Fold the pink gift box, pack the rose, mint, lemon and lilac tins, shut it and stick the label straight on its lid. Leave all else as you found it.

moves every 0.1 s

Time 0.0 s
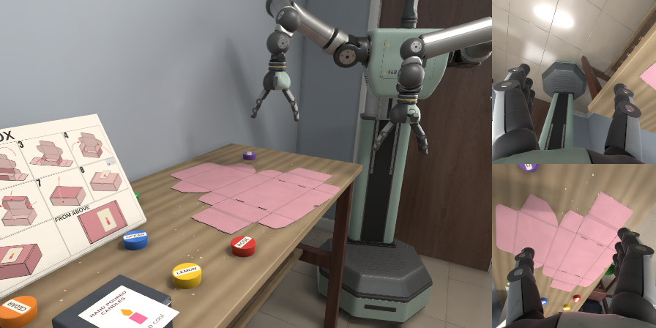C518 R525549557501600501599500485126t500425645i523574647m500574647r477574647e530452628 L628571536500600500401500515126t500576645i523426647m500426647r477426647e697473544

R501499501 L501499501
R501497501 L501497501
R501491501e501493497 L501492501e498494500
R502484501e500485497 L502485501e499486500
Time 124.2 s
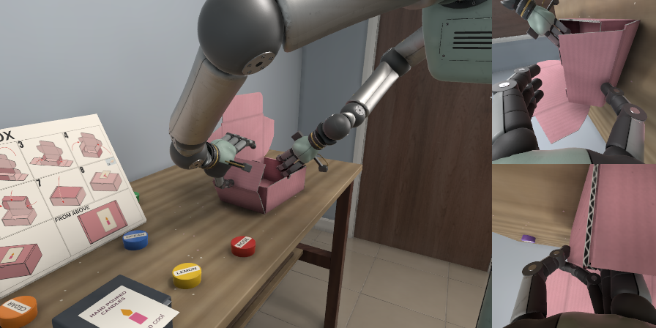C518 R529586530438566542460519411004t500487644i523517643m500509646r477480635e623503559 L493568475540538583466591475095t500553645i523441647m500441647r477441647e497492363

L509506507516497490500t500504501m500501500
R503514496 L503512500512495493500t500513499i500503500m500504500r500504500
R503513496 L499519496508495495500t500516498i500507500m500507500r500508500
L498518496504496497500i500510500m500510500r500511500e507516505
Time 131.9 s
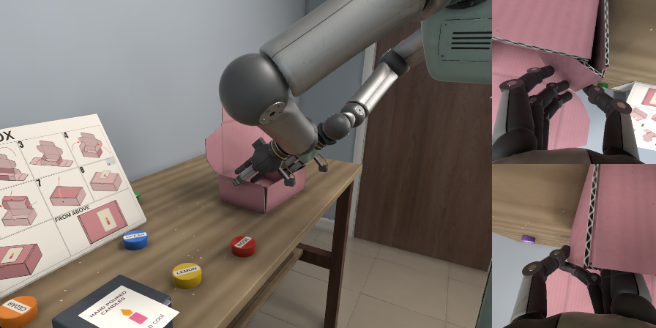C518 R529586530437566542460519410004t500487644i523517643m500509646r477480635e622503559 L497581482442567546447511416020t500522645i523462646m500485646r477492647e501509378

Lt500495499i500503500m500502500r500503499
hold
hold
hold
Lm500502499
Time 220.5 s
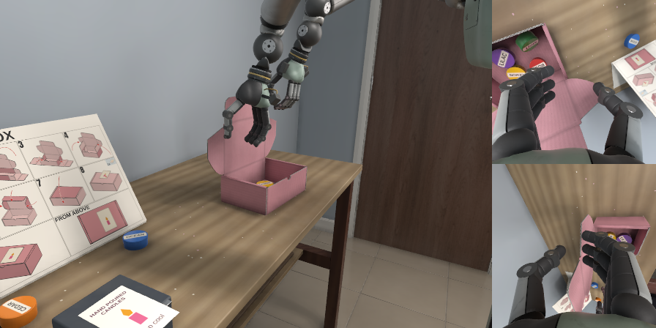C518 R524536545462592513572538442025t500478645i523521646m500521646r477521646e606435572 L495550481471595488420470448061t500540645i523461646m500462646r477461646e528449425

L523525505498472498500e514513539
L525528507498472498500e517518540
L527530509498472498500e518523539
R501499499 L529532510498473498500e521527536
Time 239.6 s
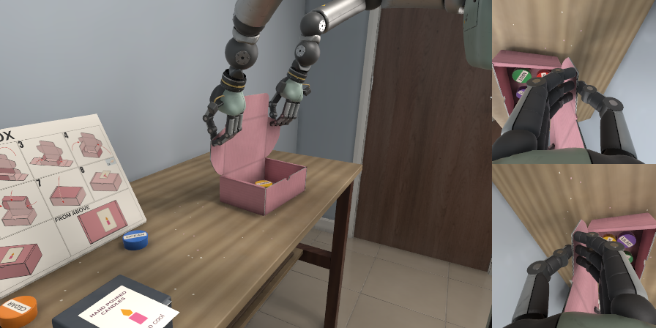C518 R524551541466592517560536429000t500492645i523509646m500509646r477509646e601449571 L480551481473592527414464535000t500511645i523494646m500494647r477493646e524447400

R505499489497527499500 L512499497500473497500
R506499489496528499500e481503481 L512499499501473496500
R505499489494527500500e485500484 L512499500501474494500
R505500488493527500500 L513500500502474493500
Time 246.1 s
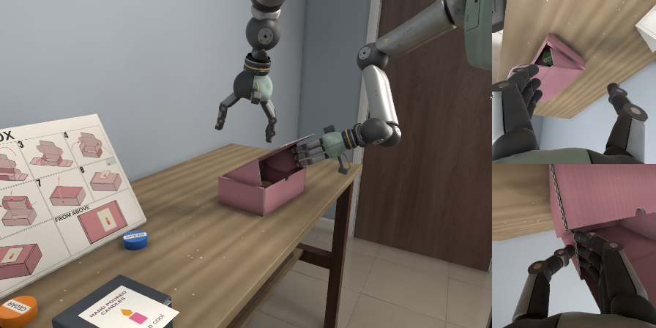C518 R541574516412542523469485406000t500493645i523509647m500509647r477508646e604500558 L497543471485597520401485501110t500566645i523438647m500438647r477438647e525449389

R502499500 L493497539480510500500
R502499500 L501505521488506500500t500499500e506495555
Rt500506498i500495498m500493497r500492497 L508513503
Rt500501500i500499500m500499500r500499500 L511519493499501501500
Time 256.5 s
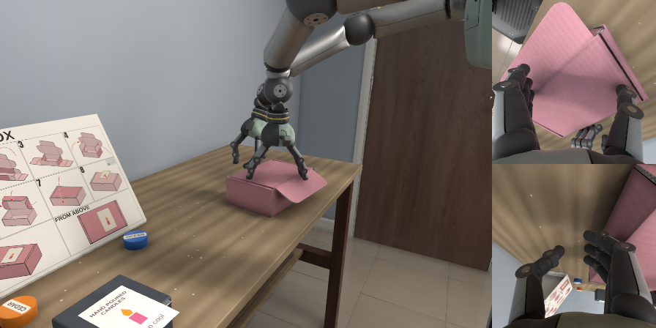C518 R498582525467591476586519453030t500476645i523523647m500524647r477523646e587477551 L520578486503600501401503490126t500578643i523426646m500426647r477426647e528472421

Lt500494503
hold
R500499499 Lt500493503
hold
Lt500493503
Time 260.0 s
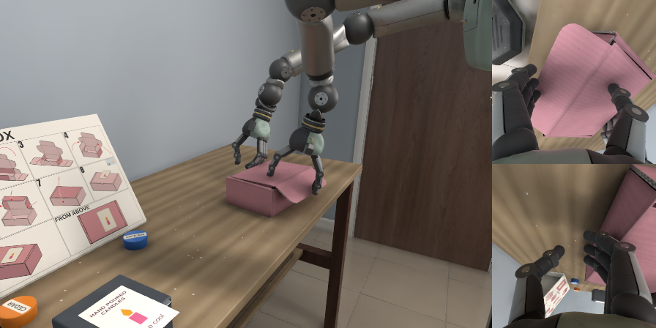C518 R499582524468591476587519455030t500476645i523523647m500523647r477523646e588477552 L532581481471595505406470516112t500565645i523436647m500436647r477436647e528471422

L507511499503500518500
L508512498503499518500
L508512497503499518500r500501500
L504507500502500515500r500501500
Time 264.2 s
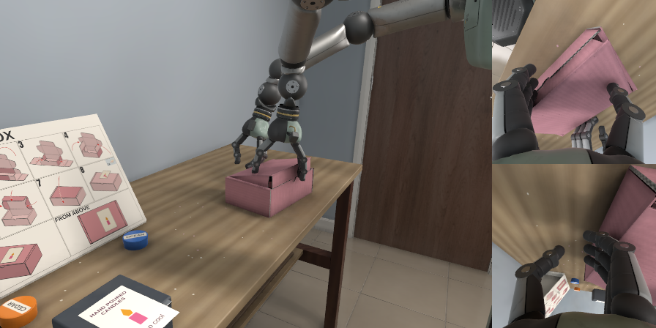C518 R499582524468591475587519455030t500476645i523523647m500523647r477523646e588477552 L521576486489599499401489491116t500566646i523433648m500433647r477430647e528465424

L503505499501499492500t500510498r500495500
L504505498501500492500t500509497i500497499r500495499
L504505498501500493500t500507498r500497500
Rm500504500 L503504498501500494500t500506498m500499500r500501500
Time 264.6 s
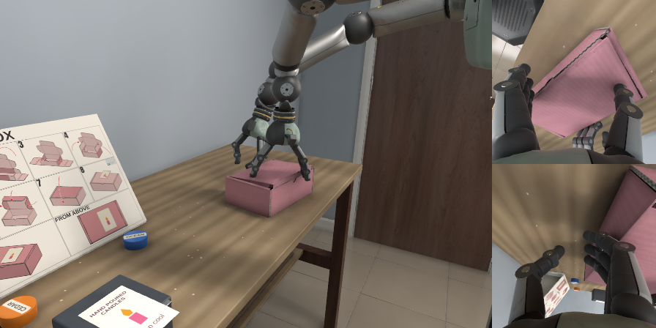C518 R499582524468591475587518455030t500476645i523523647m500524647r477523646e588477552 L522577486497600500401497490126t500575645i523427647m500427647r477425646e528467423

L501503498501500494500
Rm500503500 L500502499501500494500r500501500
L500502499t500500499
Rm500502500 Lt500499500
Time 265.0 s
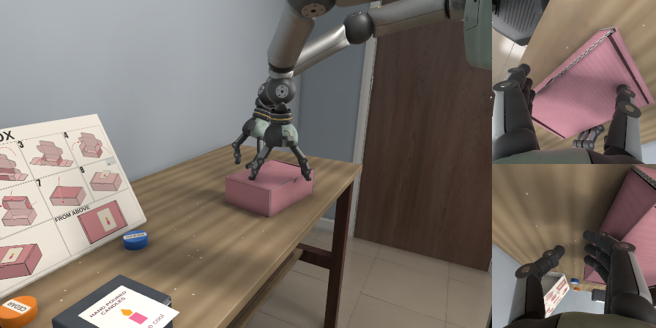C518 R499582524468591475587518455031t500476645i523523647m500524647r477523646e588477552 L523579486503600500401503491126t500580643i523426646m500426647r477426646e528468423

Lt500498501
L501500499501500498500t500497501
Rm500502501 Lt500496502
R501499499
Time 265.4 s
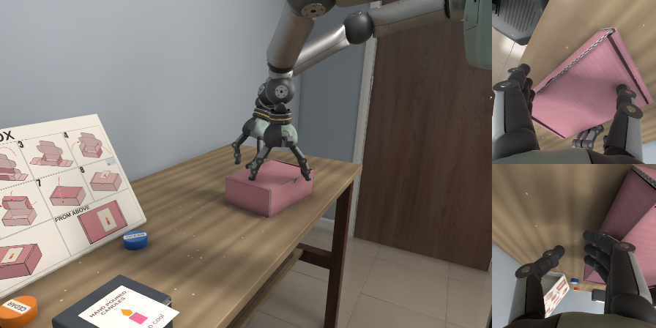C518 R499582524468591475587518455031t500476645i523523647m500524646r477523646e588477552 L522579486504600501401504490126t500579643i523426646m500426647r477426646e528468422

R499490501m500501501 L502491499500500499500t500496502
R497477503 L502477500t500495502
R495467505m500499500 L501468500500500500500t500497502
R496467504m500498499 L501467499t500499500
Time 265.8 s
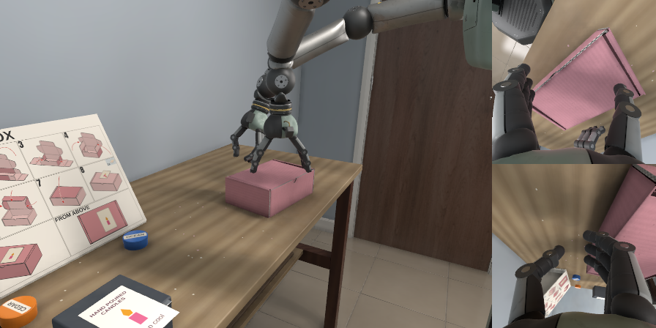C518 R498574525468591476587519455032t500476645i523523647m500525647r477523646e588472554 L522571486504600501401504490126t500575645i523426646m500426647r477426646e527464421

R498477502 L501477499
L501489500500500500500t500501500
R500498500 Lt500501500
hold
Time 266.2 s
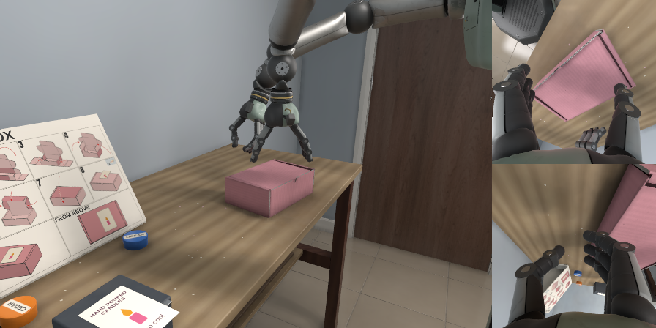C518 R497569526468591475587519455030t500476645i523523647m500523646r477523646e588468555 L523565486504600500401504490126t500576645i523426646m500426647r477426646e526460420

R501499500
hold
hold
R502499499
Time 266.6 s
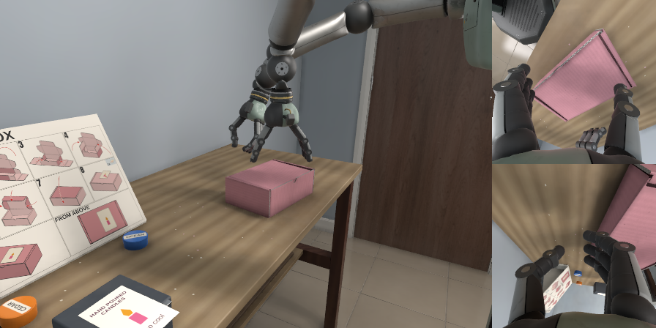C518 R497569526468591475587519455030t500476645i523523647m500523646r477523646e588468555 L523565486504600500401504490126t500576645i523426646m500426647r477426646e526460420

hold
hold
hold
B499502507
B496507523
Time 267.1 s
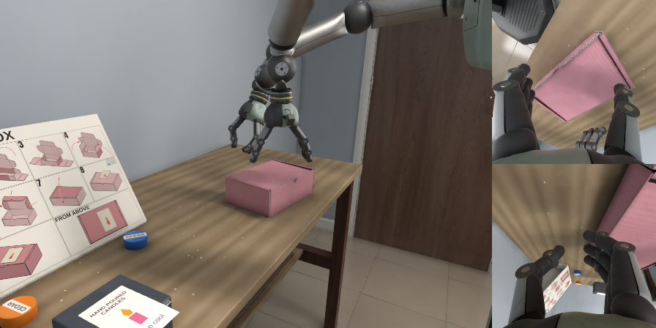C518 R496569525468591475588519455030t500476645i523523647m500523646r477523646e587468554 L522565485504600500401504490126t500576645i523426646m500426647r477426646e527460418

B493512540
B491516550
B491516549
B493512537
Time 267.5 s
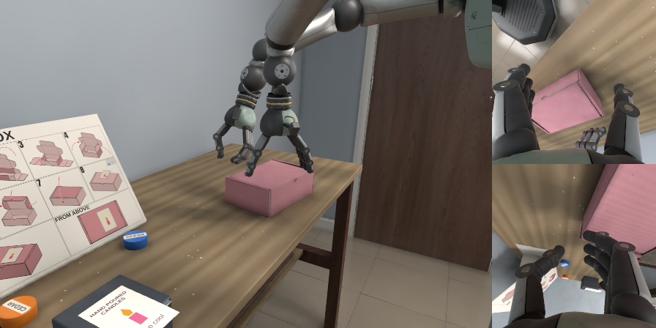C518 R487568491472592471593519469030t500476645i523523647m500523646r477523646e574468538 L518565456504600501403504475126t500576645i523426646m500426647r477426646e532460395

B496506519
hold
hold
hold
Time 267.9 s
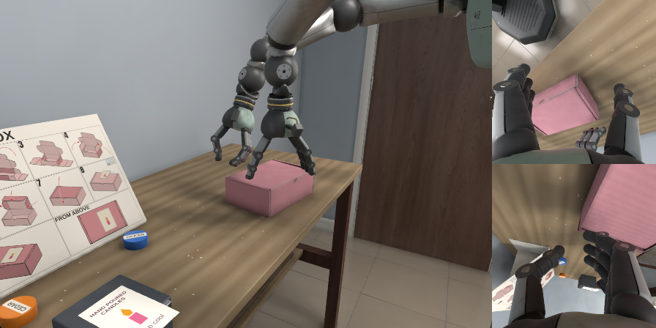C518 R487569490473591470594519471030t500476645i523523647m500523646r477523646e571468534 L519565455504600501404504473126t500576645i523426646m500426647r477426646e534461390

hold
hold
hold
hold
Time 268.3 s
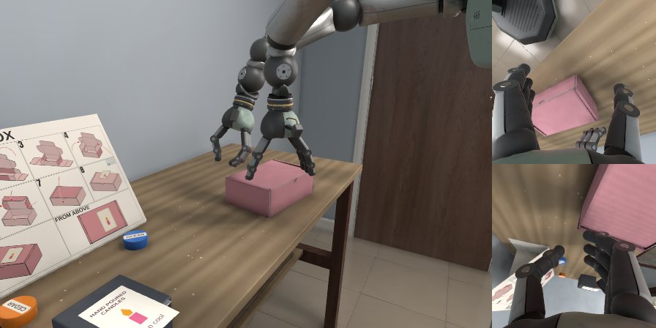C518 R487569488473592470594519471030t500476645i523523647m500523646r477523646e571468534 L519565454504600501404504473126t500576645i523426646m500426647r477426646e534460390

hold
hold
R501491516500503500500 L495501479507490499500t500499500i500501500m500501500r500501500
R500482532499507500500 L489503456515480498500t500495500i500505500m500505500r500505500
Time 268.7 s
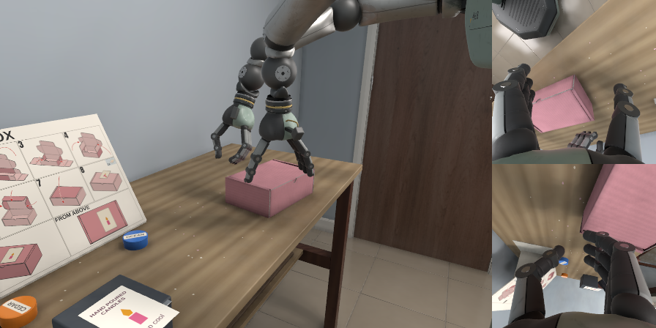C518 R486566495471591471593519467030t500476645i523523647m500523646r477523646e572468535 L517565449504600508407507464126t500575645i523427647m500427647r477427647e534461383

R500478537499508500500 L486504444518476498500t500492500i500508500m500508500r500508500
R501479535499507499500 L487504444518475498500t500490500i500510500m500510500r500510500
R500480536499507499500 L488505448518476498500t500490500i500511500m500510500r500511500e531512423
R500481539499508499500 L487505449518476498500t500491500i500511500m500511500r500511500e536512432
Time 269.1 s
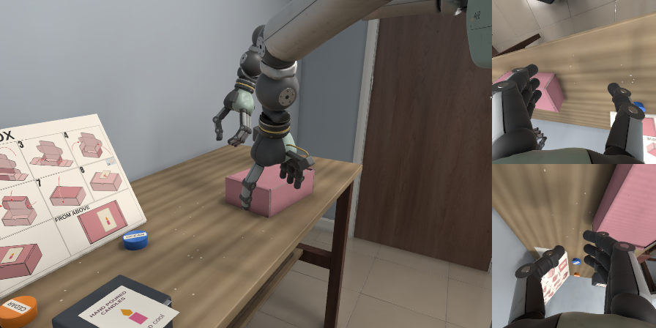C518 R486559508470591473589517458030t500476645i523523647m500523646r477523646e577463545 L512568429500595532423521439111t500565646i523438647m500437647r477437647e543467346

R500481540499508500500 L488505451518476498500t500493500i500511500m500511500r500511500e539511441
R500481537499507500500 L488505451517476498500t500494499i500511500m500511500r500511500
R501489522 L488506450517476498500t500494499i500512500m500511500r500512500
R500495507500502500500 L487506449518476498500t500493499i500512500m500511500r500512500
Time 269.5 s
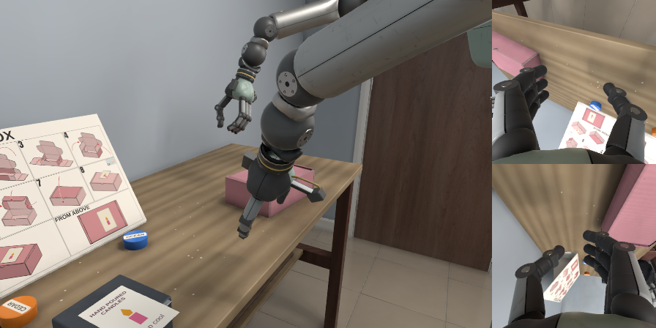C518 R485552523467591474585516450030t500476645i523523647m500523646r477523646e580459550 L506570408487584553450541424090t500558645i523451647m500450647r477450647e561471322

R501499500 L488506449518476498500t500492500i500512500m500511500r500512500
L488506450518476498500t500491500i500511500m500511500r500512500
L489506451518476498500t500490500i500512500m500512500r500512500
L489505452518476499500t500490500i500512500m500512500r500512500
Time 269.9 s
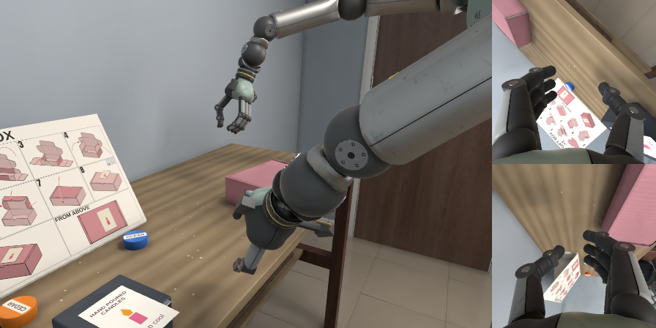C518 R485552522467591475584516449030t500476645i523523647m500523646r477523646e580459550 L499573383465566567484566426066t500548645i523466647m500464647r477466647e576473311

L489505452517476499500t500490500i500512500m500512500r500512500
L488505452517476498500t500490500i500511500m500512500r500511500
L488506453518476498500t500489500i500505500m500506500r500505500
L489506452518476499500t500489500i500505500m500506500r500505500e505515502
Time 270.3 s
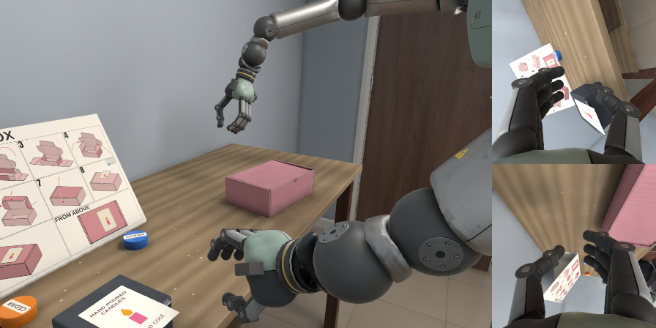C518 R485552522467591475584516449030t500476645i523523647m500523646r477523646e580459550 L493576361443550565510583445044t500537645i523477647m500476647r477476647e583477308

L489505452517475499500t500488500
L488504454518475499500t500487500
L489505453518475498500t500497499i500502499m500503499r500502499
L490505457516477499500t500493498i500504499m500505499r500504499
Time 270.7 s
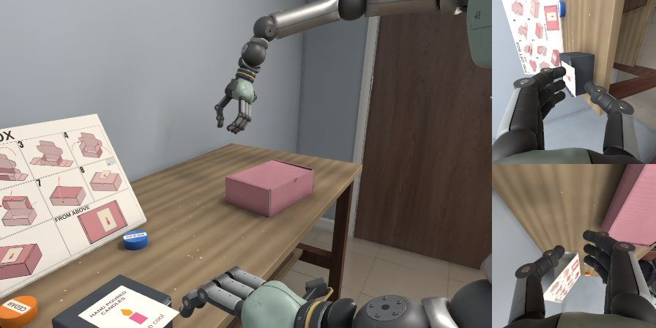C518 R485552522467591475584516449030t500476645i523523647m500523646r477523646e580459550 L488577343425538554526592471030t500527645i523479647m500479647r477479647e585486310

L494502473510485500500t500497500i500499500m500500499r500499500
L498500492t500497499i500501500m500501500r500501500
Lt500492498i500503499m500502499r500503499
L501499502500500500500t500499500i500499500m500499500r500499500
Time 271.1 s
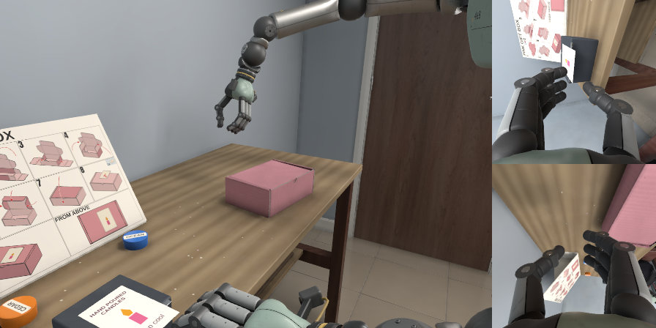C518 R485552522467591475584516449030t500476645i523523647m500523646r477523646e580459550 L486578335419534547529594483023t500522644i523482646m500481646r477482646e586490311

hold
L499500502t500502501
L489504509500499500500t500501501m500498501
L479508517
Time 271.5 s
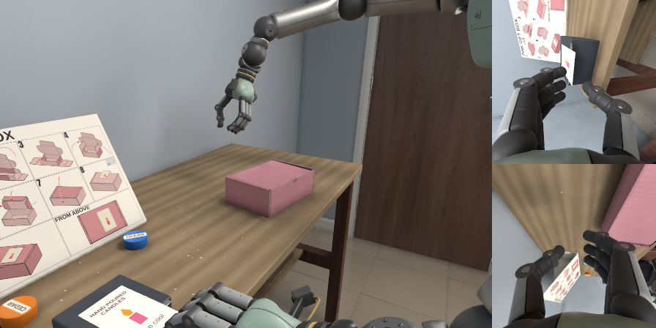C518 R485552522467591475584516449030t500476645i523523647m500523646r477523646e580459550 L483580338418534547530594483026t500523645i523479646m500479646r477479646e585491312

L476508519500499500500
L478505515
L482502512
L486501509
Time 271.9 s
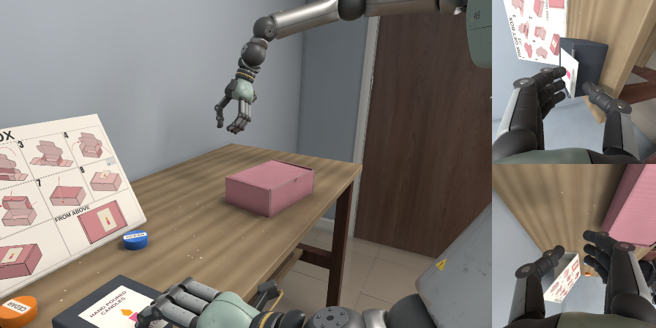C518 R485552522467591475584516449030t500476645i523523647m500523646r477523646e580459550 L473582344418534546530594484026t500523645i523479646m500479647r477479646e580497318

L492500506
L498499503500499500500
hold
L502498500t500498500i500501500m500502500r500501500
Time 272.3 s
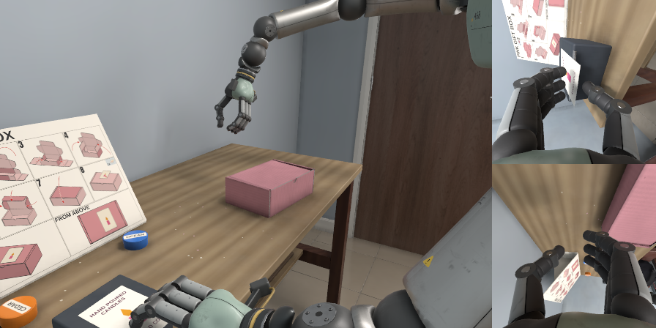C518 R485552522467591475584516449030t500476645i523523647m500523646r477523646e580459550 L471583345418534546530594484026t500523645i523479646m500479647r477479646e579498320

Lt500495500i500504500m500505500r500504500
Lm500505500
Lt500495500i500504500m500505500r500504500
Lt500495500i500504500m500506500r500504500
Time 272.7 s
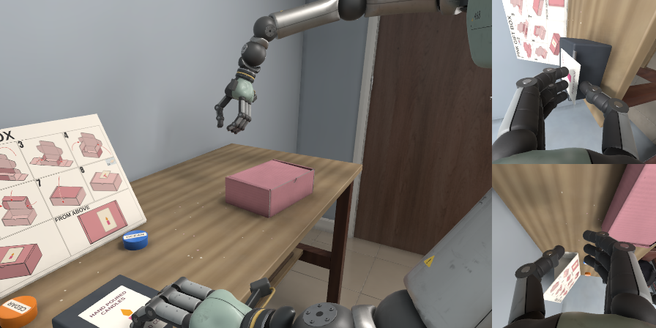C518 R485552522467591475584516449030t500476645i523523647m500523646r477523646e580459550 L471583345418534546530594484016t500518645i523483646m500484647r477483646e579498320

Lt500495500i500504500m500505500r500504500
Lt500495500i500504500m500506500r500504500
Lt500495500i500504500m500506500r500504500
Lt500495500i500504500m500506500r500504500
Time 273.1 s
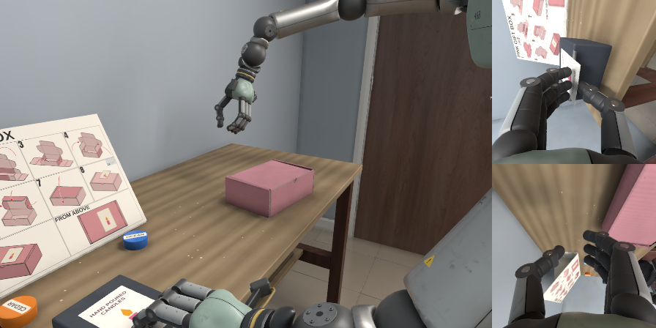C518 R485552522467591475584516449030t500476645i523523647m500523646r477523646e580459550 L471583345418534546530594484005t500513645i523488646m500490647r477488646e579498320

Lt500495500i500504500m500506499r500504500
Lt500495500i500504500r500504500
Lt500495500i500504500m500501499r500504500
Li500504500r500504500
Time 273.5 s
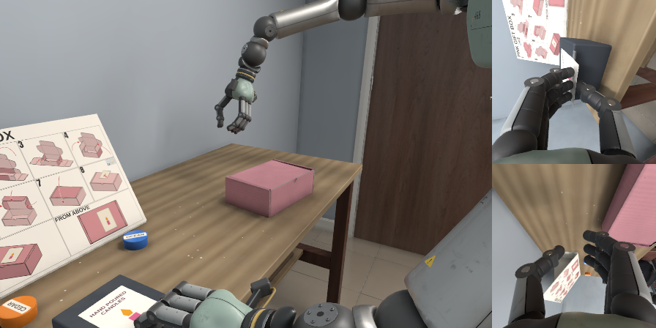C518 R485552522467591475584516449030t500476645i523523647m500523646r477523646e580459550 L472583345418534546530594484000t500509645i523492646m500492647r477491647e579498320

Lt500499499i500504500r500499500
Lt500496498i500501499m500504499r500501499
Lt500493496i500502498m500505498r500503498
Lt500490495i500502498m500506498r500504498
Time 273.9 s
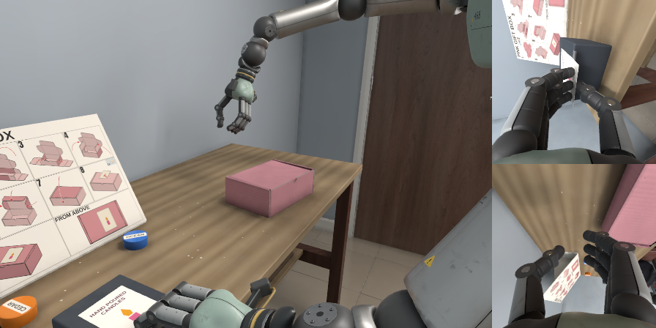C518 R485552522467591475584516449030t500476645i523523647m500523646r477523646e580459550 L472583345418534546530594484000t500509645i523492646m500492647r477492646e579498320

Lt500491496i500503499
hold
Li500503499
hold
hold
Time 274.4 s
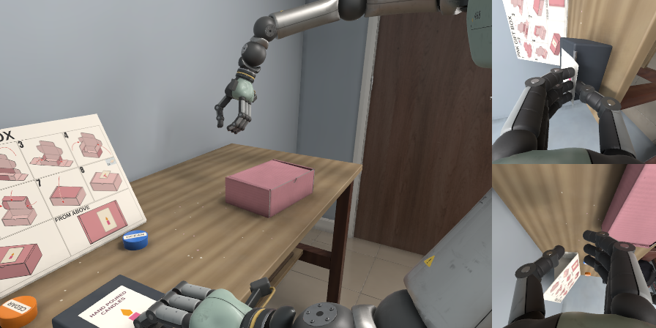C518 R485552522467591475584516449030t500476645i523523647m500523646r477523646e580459550 L471583345418534546530594484000t500508644i523493646m500492647r477492646e579498320

hold
hold
hold
L501499502
hold
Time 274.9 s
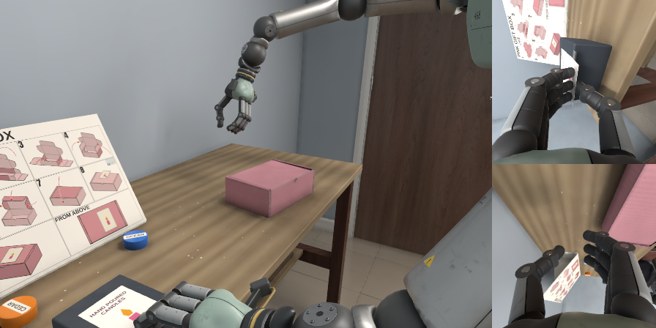C518 R485552522467591475584516449030t500476645i523523647m500523646r477523646e580459550 L471583345418534545530594484000t500508644i523493646m500492647r477492646e579498320

hold
L505494500
L509489497
L515487494e504483488
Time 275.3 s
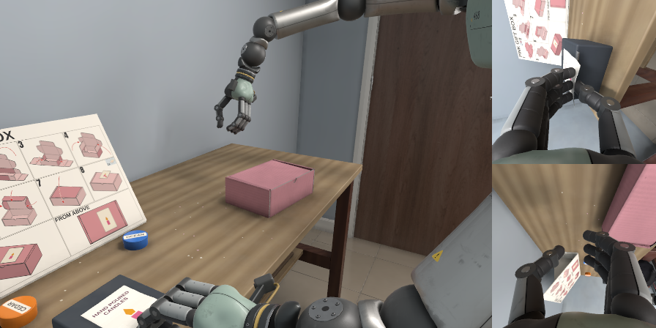C518 R485552523467591475584516449030t500476645i523523647m500523646r477523646e580459550 L474580344418534545530594484000t500506644i523494646m500492647r477493645e580496318

L518483491t500494497m500507497
L521478489
L524473488t500496498
L525472488m500508497
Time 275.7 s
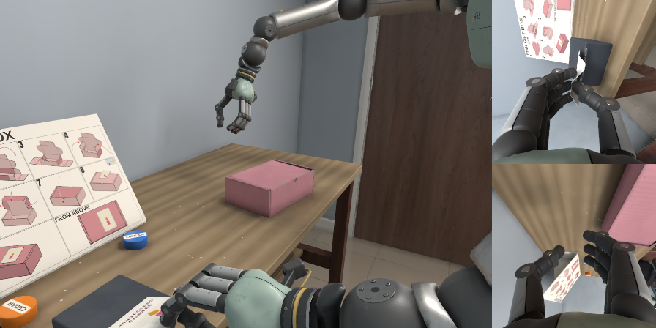C518 R485552522467591475584516449030t500476645i523523647m500523646r477523646e580459550 L483571339418534545530594484000t500505644i523495645m500492647r477495645e585485309

L523473489500501500500
L514482494
hold
L501499501
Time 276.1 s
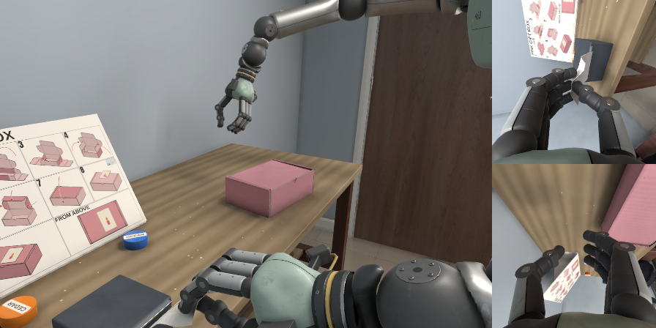C518 R485552522467591475584516449030t500476645i523523647m500523646r477523646e580460550 L488565336418534546530594484000t500506644i523495645m500492647r477495645e589477305

hold
L503498504t500497499m500506497
L511495522t500498499
L520491541499501500500t500499500i500499501m500506498r500499501
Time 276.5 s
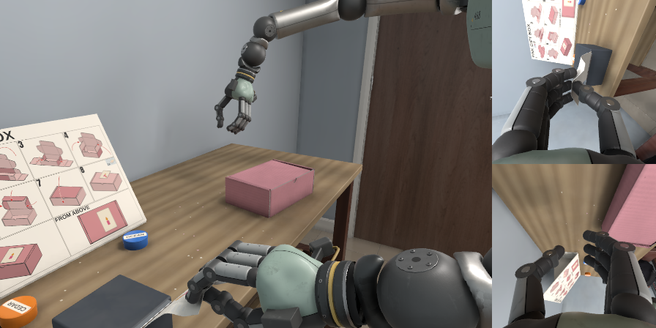C518 R485552522467591475584516449030t500476645i523523647m500523646r477523646e580460550 L489565340418534546530594484000t500506644i523495645m500492647r477495645e590476304

L524489549m500505498
L524489550500501500500t500499500
L523490549i500499500m500506498
L521490548500501501500t500499500r500499500
